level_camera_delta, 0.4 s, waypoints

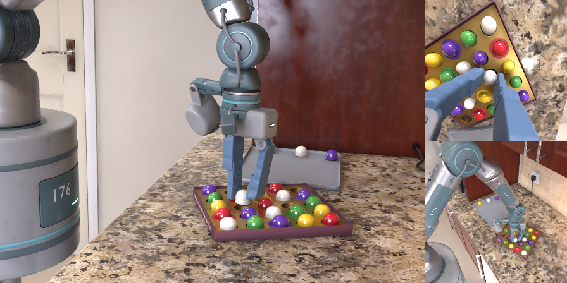R 50 320 984, -1 100 0, -83 -1 56, 24. Camera 361, 1 23 97, 100 -2 0

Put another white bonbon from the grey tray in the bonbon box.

R500512501501500500499
